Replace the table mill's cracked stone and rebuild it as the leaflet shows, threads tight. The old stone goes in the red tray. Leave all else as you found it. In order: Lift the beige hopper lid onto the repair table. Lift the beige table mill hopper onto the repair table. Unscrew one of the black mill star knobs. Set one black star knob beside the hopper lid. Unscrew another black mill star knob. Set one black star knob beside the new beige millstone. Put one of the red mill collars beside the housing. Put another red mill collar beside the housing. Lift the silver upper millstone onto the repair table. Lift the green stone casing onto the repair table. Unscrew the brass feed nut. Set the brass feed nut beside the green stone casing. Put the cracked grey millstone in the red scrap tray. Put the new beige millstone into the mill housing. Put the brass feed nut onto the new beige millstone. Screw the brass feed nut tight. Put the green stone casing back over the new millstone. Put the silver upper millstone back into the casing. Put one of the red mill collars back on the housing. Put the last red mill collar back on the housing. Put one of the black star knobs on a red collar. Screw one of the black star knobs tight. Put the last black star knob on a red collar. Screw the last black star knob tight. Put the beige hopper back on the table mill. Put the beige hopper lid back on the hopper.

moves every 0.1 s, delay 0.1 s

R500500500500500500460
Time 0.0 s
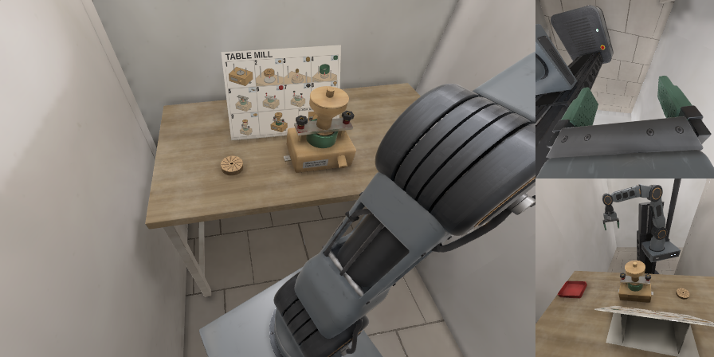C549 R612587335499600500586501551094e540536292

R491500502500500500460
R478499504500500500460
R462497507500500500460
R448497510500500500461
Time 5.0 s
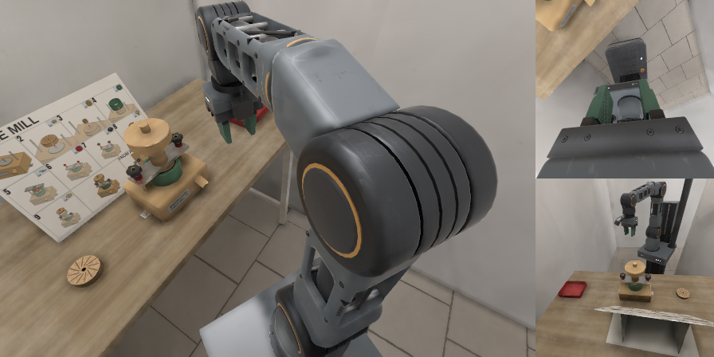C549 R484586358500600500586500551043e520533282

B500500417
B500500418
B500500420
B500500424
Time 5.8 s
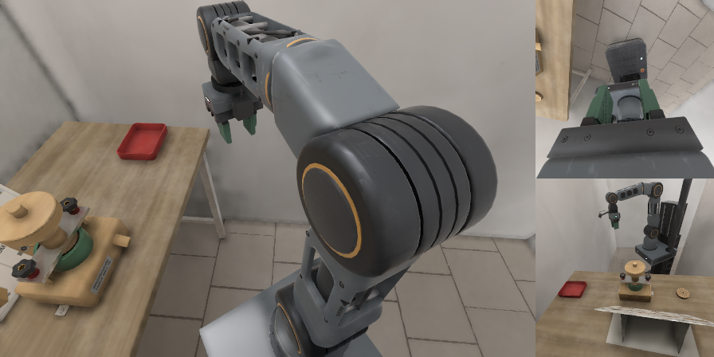C549 R484586358500600500586500551043e520533282

B500500444
B500500449
B500500455
B500500460
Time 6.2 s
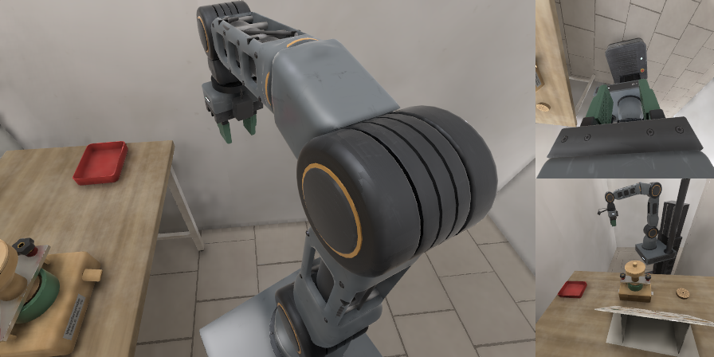C549 R484586358500600500586500551043e520533282

B500500467
R499500500 B500500473
R499500499500499500500 B500500479
B500500485
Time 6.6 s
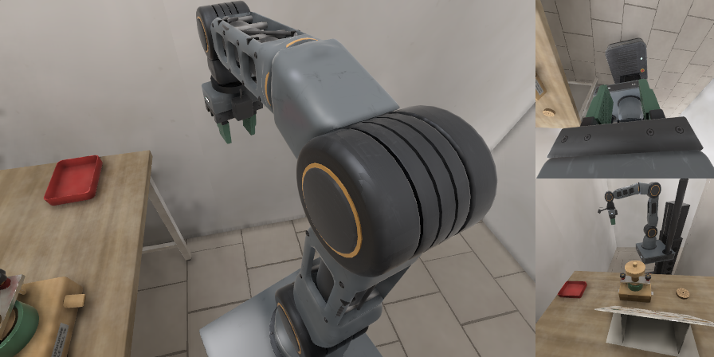C549 R484586358500600500586500551043e520533282

B500500492
B501500500
B502500507
B505500516
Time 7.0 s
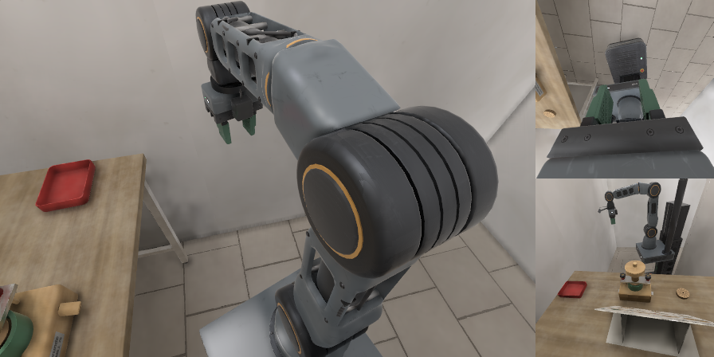C549 R484586358500600500586500551043e520533281

B507500524
R499500501 B510500532
R499500500 B513500539
B515501546
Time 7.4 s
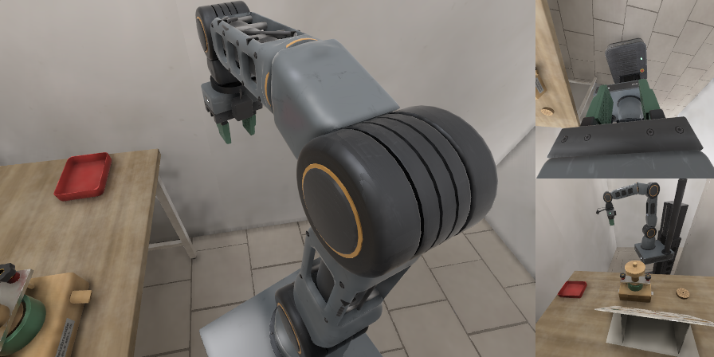C549 R483586358500600500586500551043e520533282

B517501553
B519501558
B522501563
R499500500 B523501569
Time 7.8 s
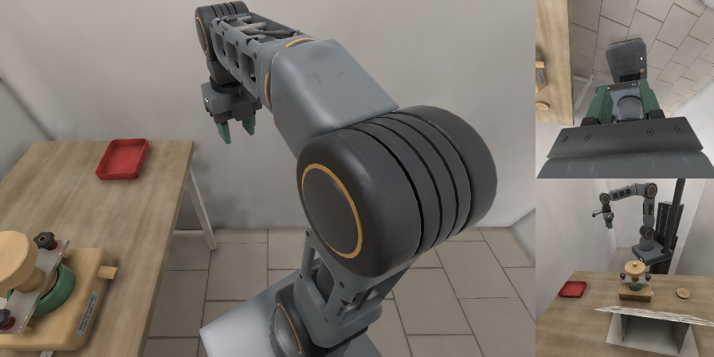C549 R483586358500600500586500551043e521533281

B524502573
B526502577
B527502578
B527502580
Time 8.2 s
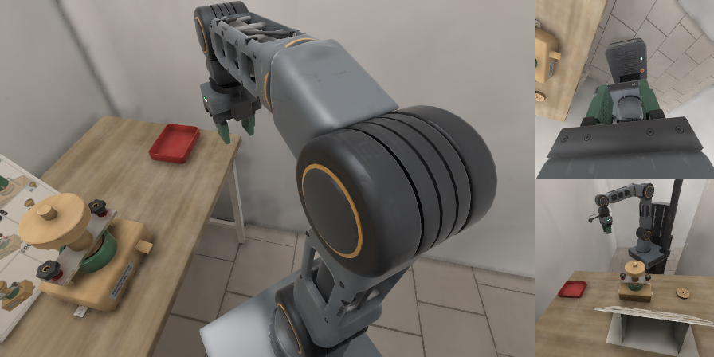C549 R483586358500600500586500551043e520533281

B527502583
B527502582
B527502581
B527502580
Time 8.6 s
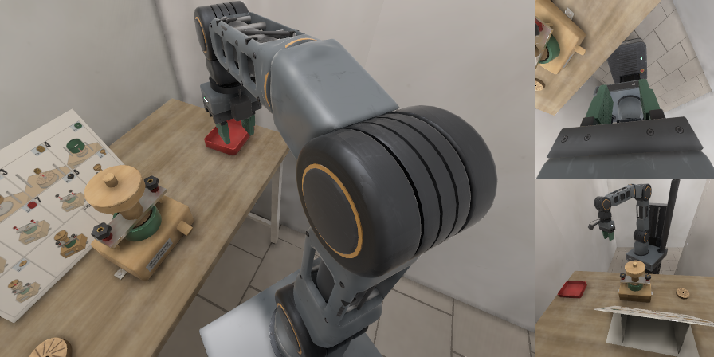C549 R483586358500600500586500551043e520533282

B526502578
B525502575
B524502571
B523502567
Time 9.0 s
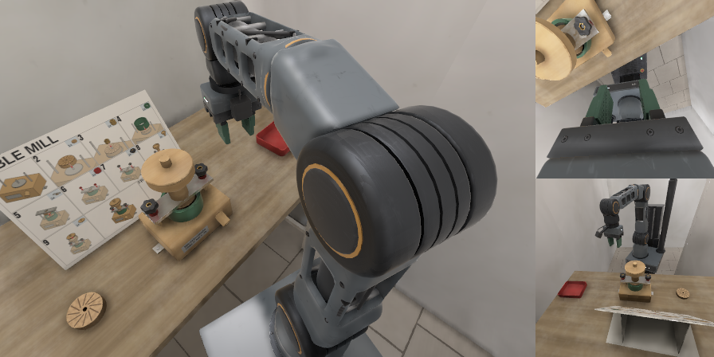C549 R483586358500600500586500551043e520533282

B521502562
B519502555
B517501549
B515501542
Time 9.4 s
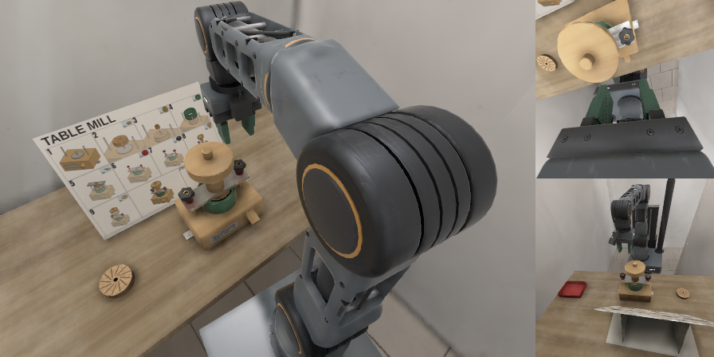C549 R483586358500600500586500551043e520533282

R501500500 B512501536
B509501529
B507501521
B504501513
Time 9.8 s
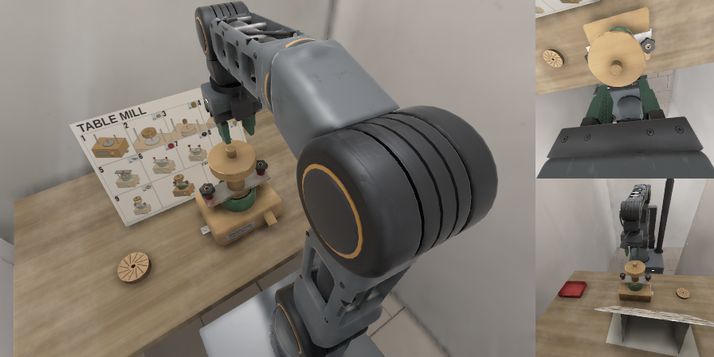C549 R483586358500600500586500551043e520533282

R501500501 B502501506
hold
R500500500
hold
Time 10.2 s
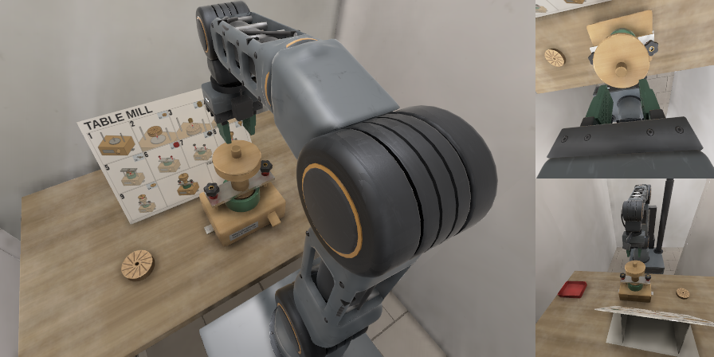C549 R484586358500600500586500551043e520533282

hold
hold
R498512501 B500500500
R496524502
R495529503
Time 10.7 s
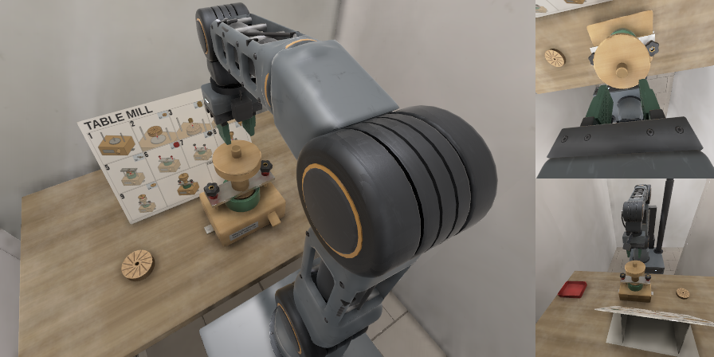C549 R483591358500600500586500551043e520533283

R496528502
R498524501
R499518500
R500510500
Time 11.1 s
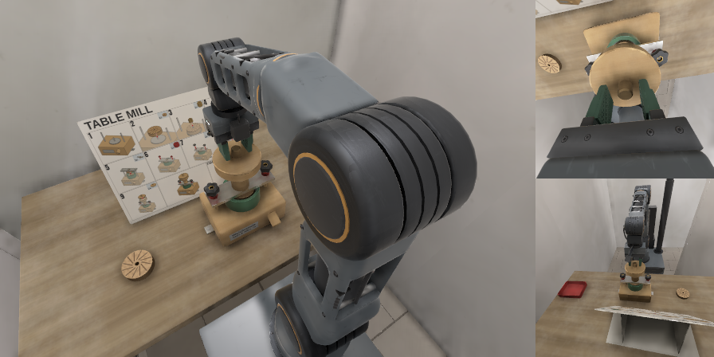C549 R482601359500600500586500551043e519534285

hold
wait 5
R500500500500500500460
R501499500500500500460
R501499501500500500460
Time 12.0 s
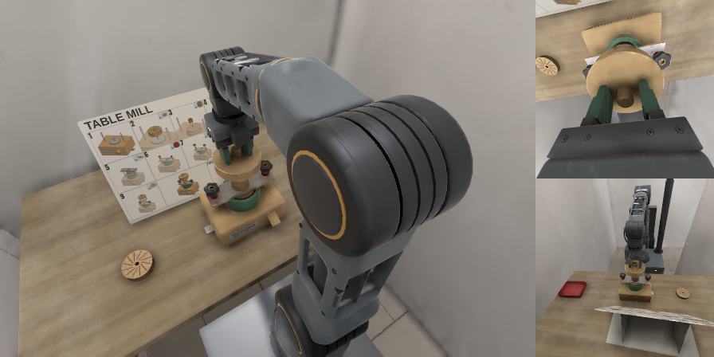C549 R482603359500600500586500551043e519534285

hold
hold
R500500500500500500466
hold
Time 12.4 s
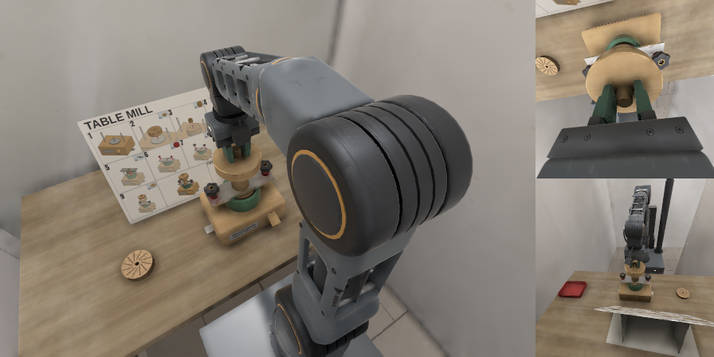C549 R482603359500600500586500551022e519534285

hold
R500493500
R500485500
R503474504
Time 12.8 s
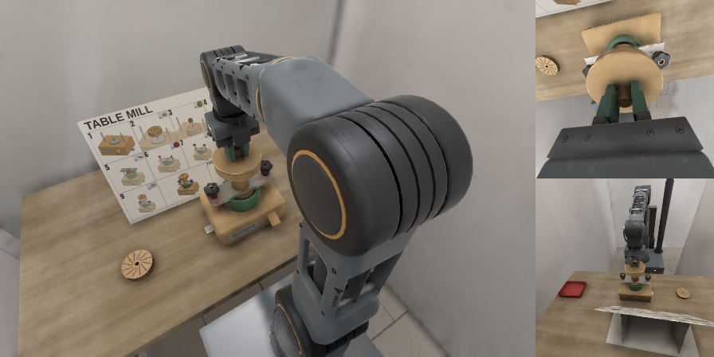C549 R482601359500600500586500551021e519533284

R507469511
R516481527
R524499542
R528512549
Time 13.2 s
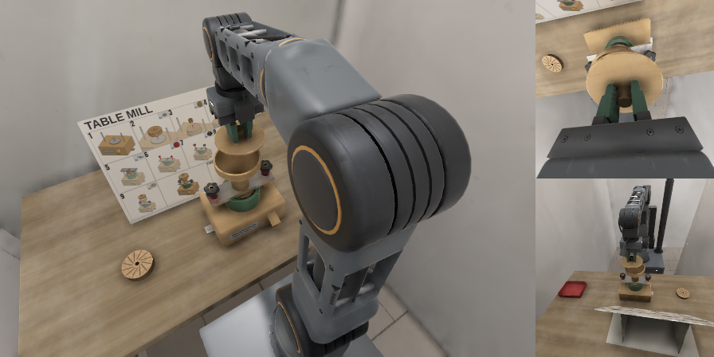C549 R488592370500600500586500551021e517534291

R529516550
R530518550
R530519551
R530519551
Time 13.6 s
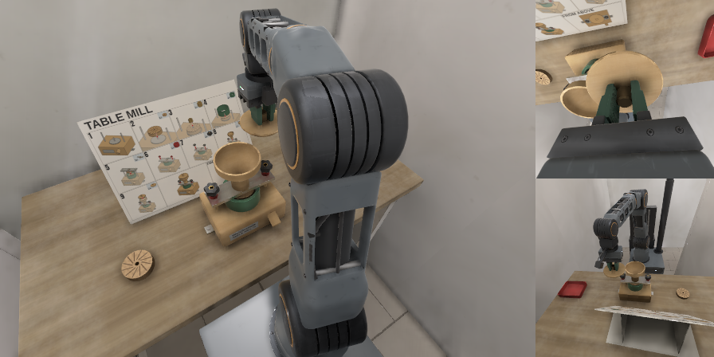C549 R499598389500600500586501551021e516539310

R529519549
R526524545
R522530538
R514535524
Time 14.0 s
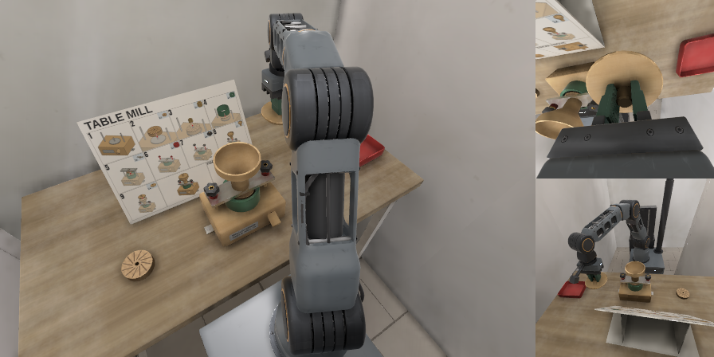C549 R511608410500600499586501551021e518549328

R507539511
R502540504
R500540501500499500500
R499539500
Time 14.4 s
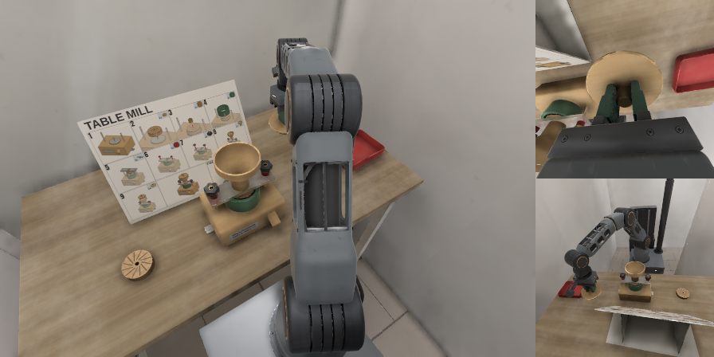C549 R514624415500600500586500552021e518554333

R499539499
R500538500
R500538500
R500538500
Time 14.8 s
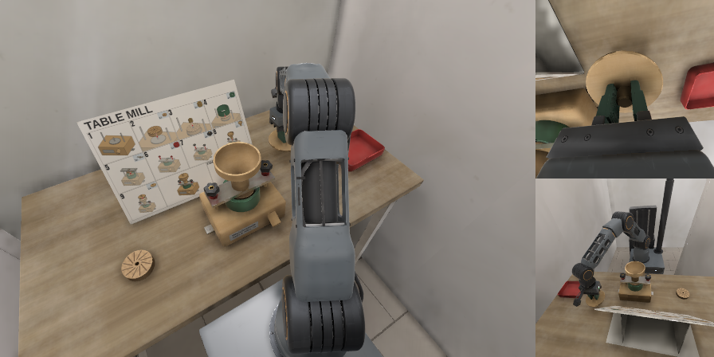C549 R513644414500600500585500552021e518558338

R500536500
R500529500
R500521500
R500514499
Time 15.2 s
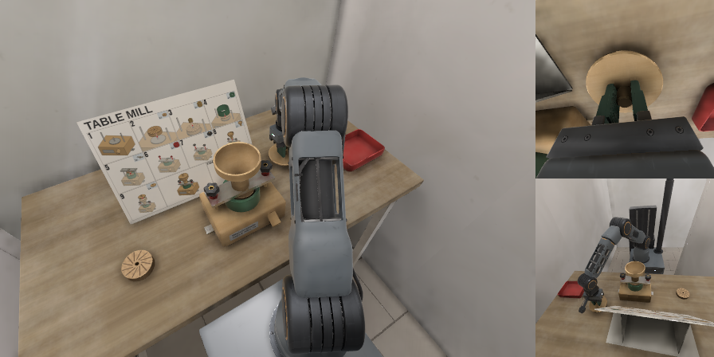C549 R513656414500600500585500552021e518563342

R500509500
R500504500
R500502500
hold
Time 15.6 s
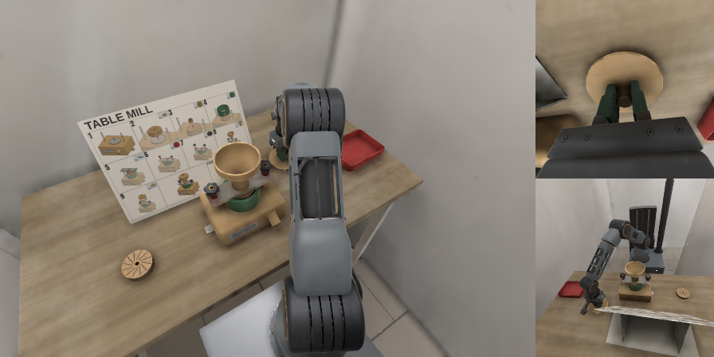C549 R513659414500600500585500552021e518564343

hold
R500500500
hold
hold
hold
R500500500500500500513
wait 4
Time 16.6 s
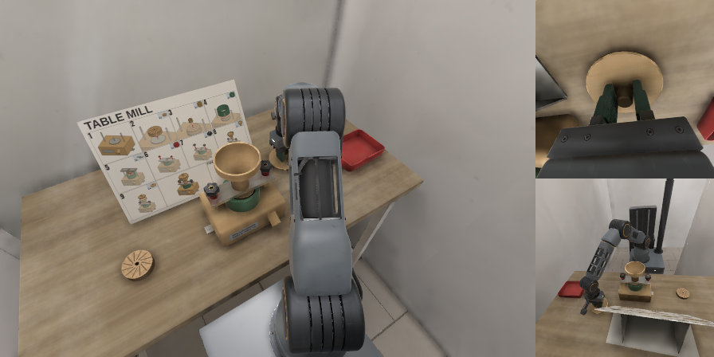C549 R513659414500600500585500552034e518564343

hold
R500496500
R500487500
R500476499
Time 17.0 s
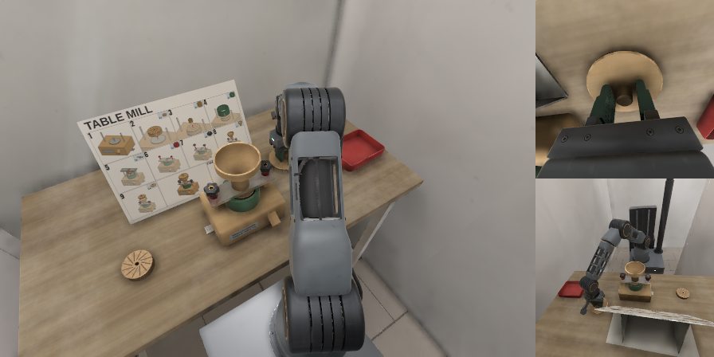C549 R513657414500600500585500552034e518563342

R499463498
R496455492
R492453482
R488454472
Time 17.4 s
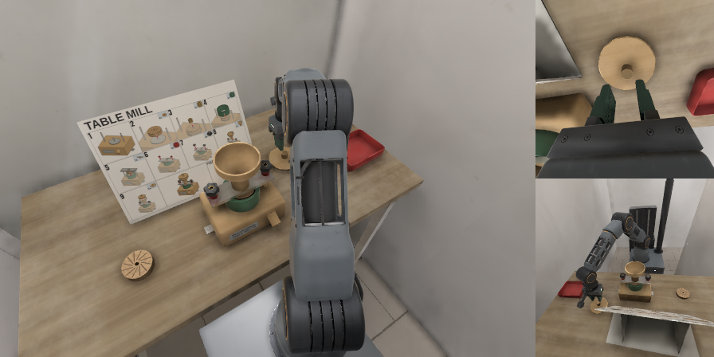C549 R512638410500600500585500552034e517554333

R485457465
R483458462
R482459460
R482459460
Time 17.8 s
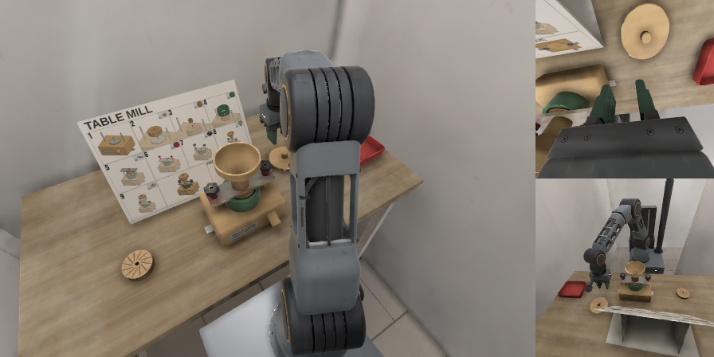C549 R505620394500600501585500552034e516541315

R482459460
R482459460
R483459460
R483466461
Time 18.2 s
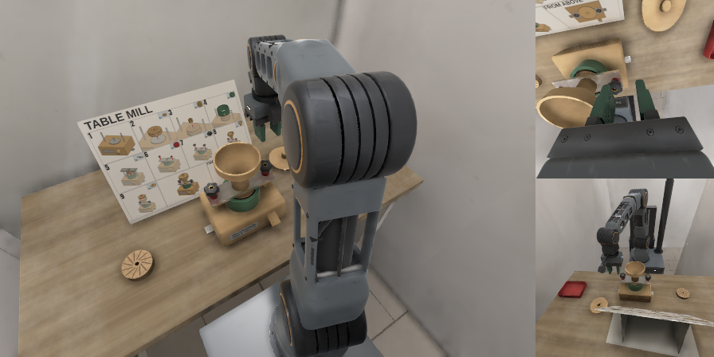C549 R497601377500600501585500552034e517535296

R485485465
R488505474
R494521487
R498527497
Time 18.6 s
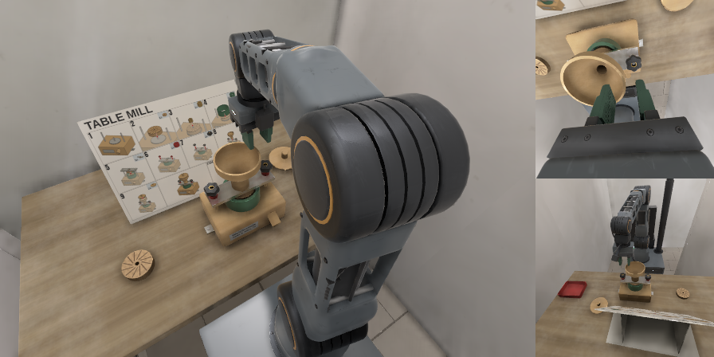C549 R493601365500600500585500552034e519534287

R499523500
R500515500
hold
R500501500
